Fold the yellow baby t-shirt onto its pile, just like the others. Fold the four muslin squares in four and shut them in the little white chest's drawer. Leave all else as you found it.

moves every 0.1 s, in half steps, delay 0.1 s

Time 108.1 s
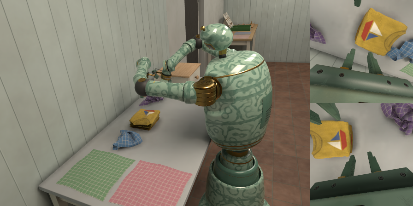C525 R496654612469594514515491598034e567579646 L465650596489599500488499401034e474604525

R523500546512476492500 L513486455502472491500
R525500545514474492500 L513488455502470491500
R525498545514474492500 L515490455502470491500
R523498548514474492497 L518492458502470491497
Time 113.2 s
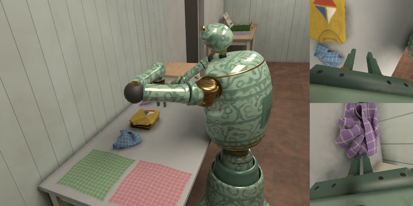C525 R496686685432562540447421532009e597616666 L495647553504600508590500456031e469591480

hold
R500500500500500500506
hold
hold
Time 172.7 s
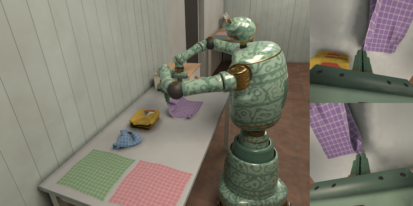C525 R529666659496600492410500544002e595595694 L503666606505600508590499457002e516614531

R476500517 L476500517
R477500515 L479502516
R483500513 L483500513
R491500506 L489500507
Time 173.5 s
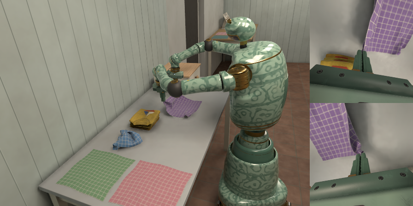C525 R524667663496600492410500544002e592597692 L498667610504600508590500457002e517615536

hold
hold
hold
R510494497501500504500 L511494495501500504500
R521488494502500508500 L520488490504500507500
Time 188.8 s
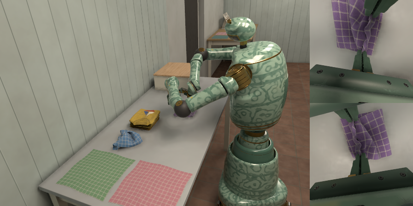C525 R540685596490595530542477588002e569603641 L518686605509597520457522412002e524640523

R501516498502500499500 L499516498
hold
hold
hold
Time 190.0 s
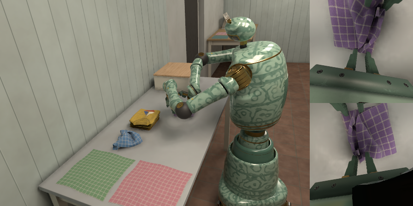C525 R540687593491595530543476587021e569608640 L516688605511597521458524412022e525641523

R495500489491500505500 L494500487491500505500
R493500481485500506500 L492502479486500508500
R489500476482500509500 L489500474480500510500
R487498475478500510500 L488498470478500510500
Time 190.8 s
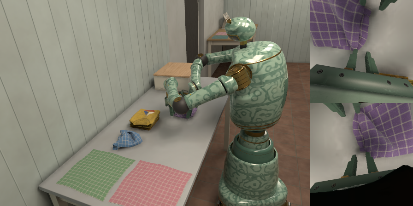C525 R537685586479598506544504590024e570611648 L511686595499600497457496410022e521633526

R501462502494500502500 L493460481495494504500
R502474508499500496500 L495466483500486500503
R502480514502500493500 L495470481503480497500
R502480516502500493500 L495470481504478499500
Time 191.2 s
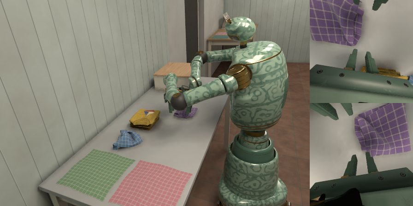C525 R536678587481598504544505590024e570608651 L509677591499600496467496406025e519627523

R505480517502500493500 L494468479504478499500
R505480517502500493500 L494468479504476499500
R505484519502500491500 L494470479506474498500
R506488523502500491500 L496474476505472496500
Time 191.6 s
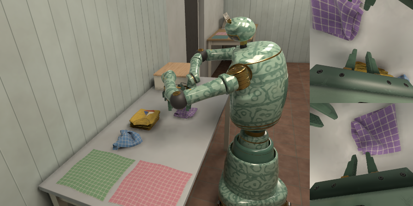C525 R537675591486599505544502590024e570605654 L508672587500600499482499402025e518623517

R505494526500500494500 L496474476503472497500
R505498526499500496500 L498478476501470498500
R503500526499500496500 L497480474501468498500
R503500526498500494503 L499480473501468498500
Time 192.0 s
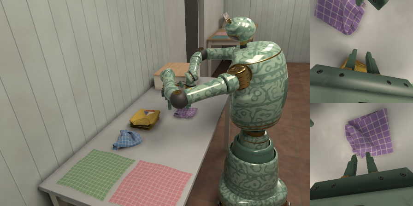C525 R538674596489599505544500590024e572604658 L507667582501600501504501400025e519619511

R505500528 L498478471499468496500
R506500529499500496500 L499478473499468496500
R505500532499500496500 L501480475501466498500
R505500532499500496500 L503482472501466498500
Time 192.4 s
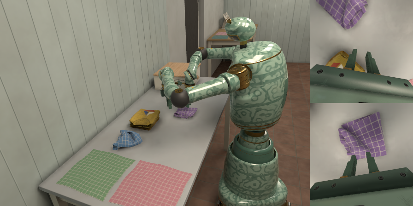C525 R539675602492600504544500590027e574604664 L507662576503600502528501404025e520614505

R506500529499500496500 L503484472501468498500
R506500531499500496500 L503484474501468498500
R506502531499500496500 L506486476501468496500
R506502531499500496500 L506488476499470496503
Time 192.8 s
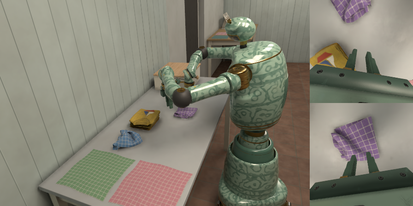C525 R540675609495600503544500590027e576605670 L507659571504600504550501413025e521611499

R505502532499500496500 L506490478499472498500
R504502530497500497503e514512527 L506490478501472498500
R506502529497500497500e513512525 L509492479501472498500
R505504528499500496500e513508524 L507494479499474498500
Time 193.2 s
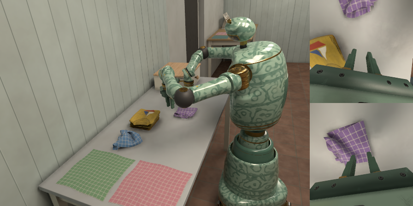C525 R541676615498600501544500590030e579607676 L508658566505600506567501426028e523609493

R505504528 L508496483499476498500
R505504526499500496500 L508496483501478498500
R504502524 L508496485501480498500
R503502520499500498500 L507498488499482498500
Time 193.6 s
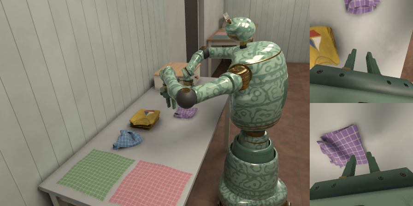C525 R542676621500600500544500590030e582607680 L510657562505600507579500439028e525608489

R503502512 L504500493
hold
hold
hold
R515492517501500504500
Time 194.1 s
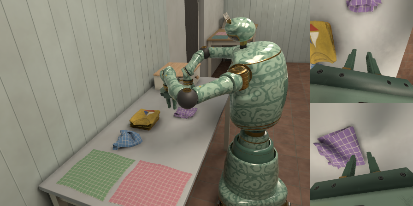C525 R543677622500600500544500590030e582608681 L510657562506600507581499441028e526608489

R528486536504500505504
R536482548505500509500
R536482550505500509507 L502498499
R540482555505500509500
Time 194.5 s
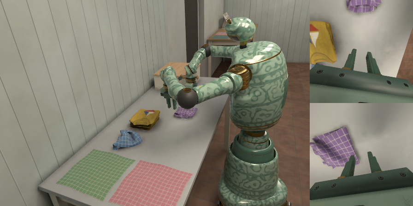C525 R548674630495600502544500590038e590604690 L510657562506600507581499441028e526608489

R541480561505500511503
R543478567506500513500
R544478571508500512504
R545480575508500512500
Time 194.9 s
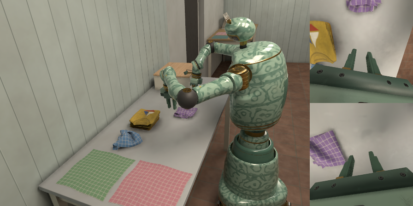C525 R557670643487599506544501590045e604601701 L510657562506600507581499441028e526608489

R544482579508500512504
R544484585508500512500
R543486588508500514500
R541488590508500514500
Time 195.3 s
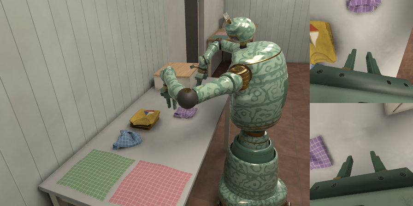C525 R568666662475596511543500590048e626601712 L510657562506600507581499441028e526608489

R539492591508500514503
R535494592508500514500
R531494593508502512500
R530494594508502512500
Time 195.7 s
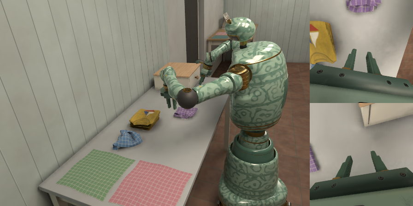C525 R575665679467593516543500590051e653605714 L510657562506600507581499441028e526608489

R527494592508500512500
R522494589508500512500
R519494586506500513503
R516494583506500513500
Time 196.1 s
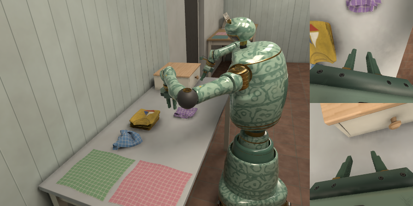C525 R580664698459589520544500590051e673606710 L510657562506600507581499441028e526608489

R515496579505500511504
R514496575506502509500
R511496570506502509500
R509496562505500509500
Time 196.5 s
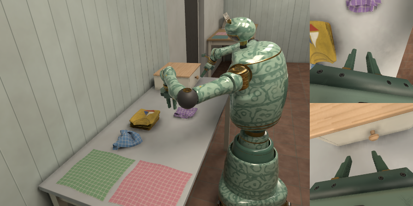C525 R584663714453585524544500590055e682606706 L510657562506600507581499441028e526608489

R506498554505500509500
R505498532
hold
hold
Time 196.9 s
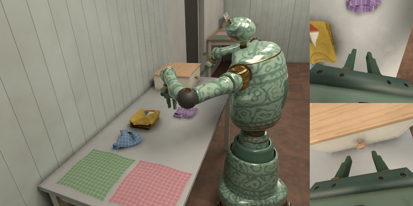C525 R585663724448582525544500590055e685606705 L510657562506600507581499441028e526608489

R500500500
hold
R500502500
R492508502
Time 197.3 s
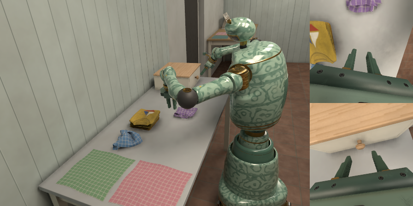C525 R585663724449582526544499590055e685606705 L510657562506600507581499441028e526608489

R481518507
R472528512498500501500
R469532515
R469534515
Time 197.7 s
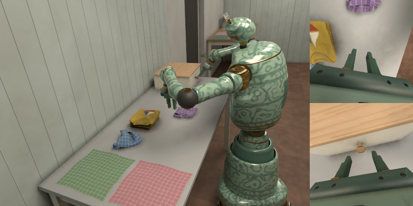C525 R580668726449582525544500590055e678607708 L510657562506600507581499441028e526608489

R471534514
R472530512
R478524510
R488512508
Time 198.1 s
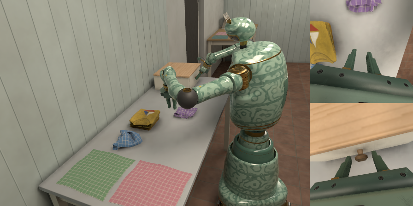C525 R573675729449582525544500590055e671608710 L510657562506600507581499441028e526608489

R497504503
hold
hold
R501498498500500500482
hold
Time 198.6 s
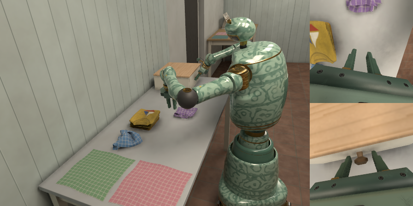C525 R573676729448582525544500590039e670608711 L510657562506600507581499441028e526608489

hold
hold
R500500500500500500462
hold
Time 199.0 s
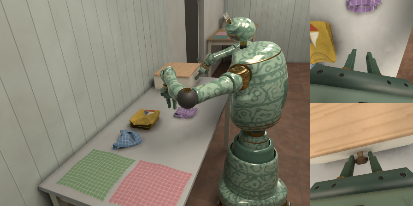C525 R573676729448582525544500590033e670608711 L510657562506600507581499441028e526608489

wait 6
R502500501
R504500499
R508500498
R512500497
R515500494
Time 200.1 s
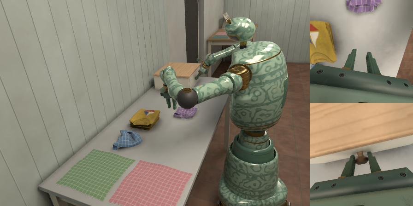C525 R573676729448582525544500590034e671608711 L510657562506600507581499441028e526608489

R519500493
R522500490
R524500489
R524500489
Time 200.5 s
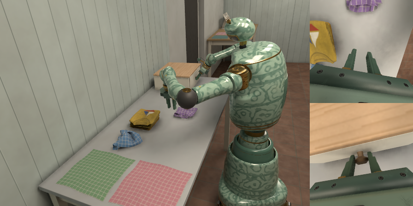C525 R575676728448582525544500590034e673608710 L510657562506600507581499441028e526608489

R526500489
R523500492
R517500493
hold
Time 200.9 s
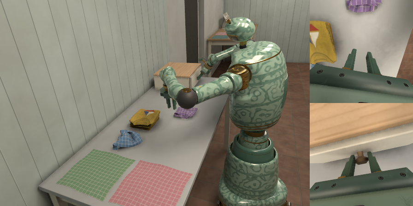C525 R578676727448581525543500590034e675608709 L510657562506600507581499441028e526608489

hold
R515500494
R523500492
R532500487
R538500486
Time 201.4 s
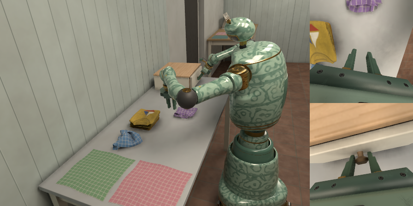C525 R579676726448581525543500590034e677607708 L510657562506600507581499441028e526608489

R543498482
R549498481
R550498478
R550498478
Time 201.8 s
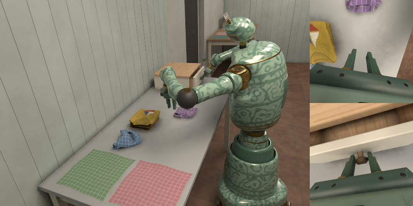C525 R586676723448581525543500590034e684606705 L510657562506600507581499441028e526608489

R550498478499500498500
R550498478
R552498478
R552498478
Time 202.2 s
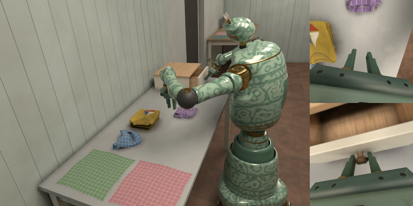C525 R594676720447581525543500590034e692605700 L510657562506600507581499441028e526608489

R550498478
R551498480499500498500
R551498480
R549498481
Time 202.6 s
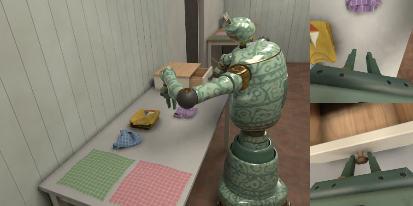C525 R603676715447581525543500590034e699602694 L510657562506600507581499441028e526608489

R545496482500502500500
R543496482
R541496483
R538496486
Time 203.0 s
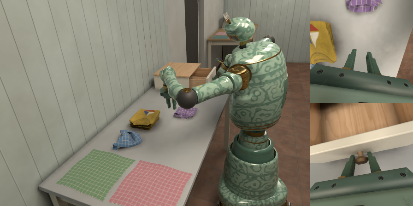C525 R609676712447581525543500590034e704600689 L510657562506600507581499441028e526608489

R528496488
R519496493
hold
hold
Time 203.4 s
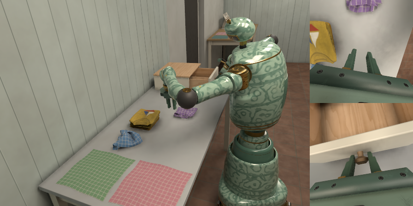C525 R612676711447581525543500590034e706599687 L510657562506600507581499441028e526608489

hold
R515496494
R521496492
R523496492
R523496492
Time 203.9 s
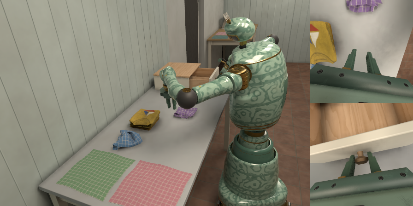C525 R613676710446581525543500590034e707599686 L510657562506600507581499441028e526608489

R523496492
R523496492
R522496490
R522496490
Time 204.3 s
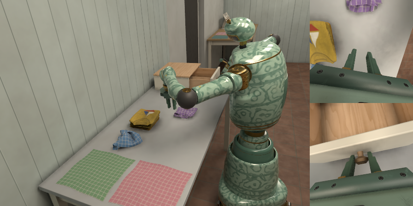C525 R616676709446581525543500590034e709598683 L510657562506600507581499441028e526608489

R522496490499500498500
R521496492
R521496492
R519496493
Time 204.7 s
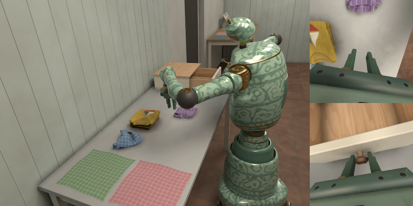C525 R618676708446581525543500590034e710597681 L510657562506600507581499441028e526608489

R517496493
hold
hold
hold
R510496497499500498518
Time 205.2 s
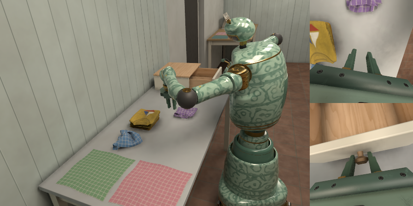C525 R618676708446581525543500590034e710596681 L510657562506600507581499441028e526608489

hold
hold
R500498500
R498494501498502492500
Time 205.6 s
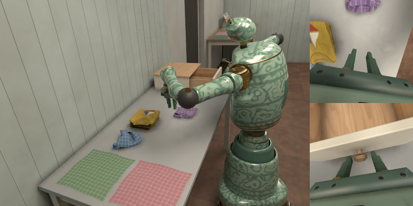C525 R620675708448581525543500590052e711595680 L510657562506600507581499441028e526608489

R502488499494502485500
R503482497491500482500e482474519
R503476497490500480500e482476517
R506468498489500476500e480476518
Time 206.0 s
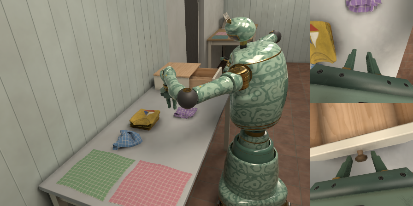C525 R620671707459589520544500590052e707590684 L510657562506600507581499441028e526608489

R506462498489500474497
R499450498488500472500
R496440499488502472496
R485430500487502475500
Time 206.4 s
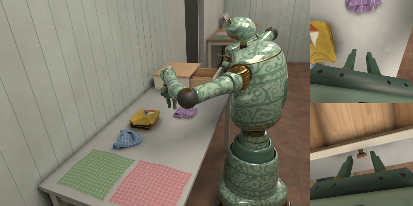C525 R620659707478597512544499590044e701586689 L510657562506600507581499441028e526608489

R475426500487500476495
R460428505491500482500e443516551
R448434508494500487496
R438446509495500491500
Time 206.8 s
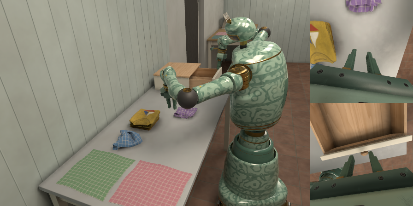C525 R612646708489599506544500590035e691587698 L510657562506600507581499441028e526608489

R431458506496500493497
R430470502496502495500
R434478501497502497497e393622548
R440486500499502498500e400592529
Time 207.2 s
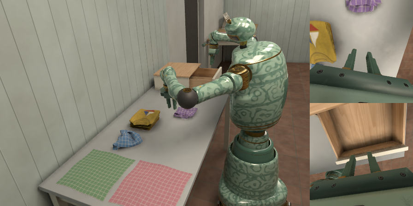C525 R599639709493600502544501590029e671607710 L510657562506600507581499441028e526608489

R445490496e415548517
R466496497501500498500e453516509
Re482504503
hold
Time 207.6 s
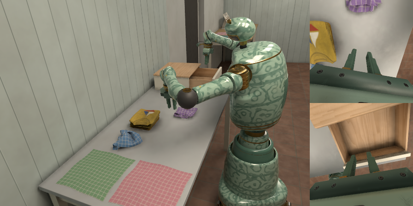C525 R591638709495600503544500590029e660613713 L510657562506600507581499441028e526608489

hold
hold
hold
R490500480
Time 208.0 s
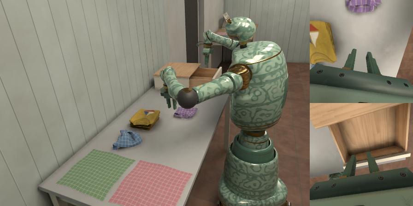C525 R591638709495600503544500590029e660613713 L510657562506600507581499441028e526608489

R481504462e478496504
R474508449499500498500e468492505
R471508446e462492504
R469510440498498499500e457492503
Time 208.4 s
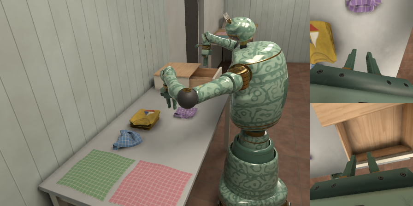C525 R585640698496600503544499590029e653612714 L510657562506600507581499441028e526608489

R468512436e453496502
R465514433498498499500e442504499
R463518431e437506496
R462520428498498499500e431508492
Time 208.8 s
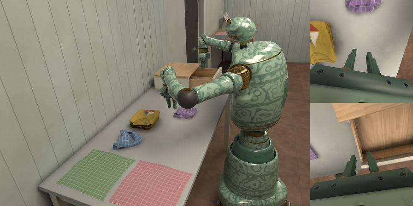C525 R578643686497600502543500590029e641612714 L510657562506600507581499441028e526608489

R461522426498498499500
R459524424497498497500
R458528422
R458528420498498499500
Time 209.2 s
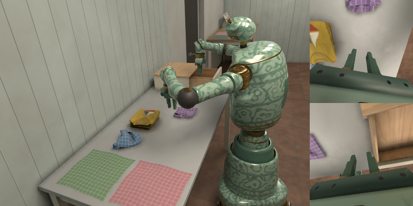C525 R569648670499600501542500591029e625614711 L510657562506600507581499441028e526608489

R458530420e420526466
R456530421500498500500e421530459
R456532421500498500500e423530454
R456532423498496501500
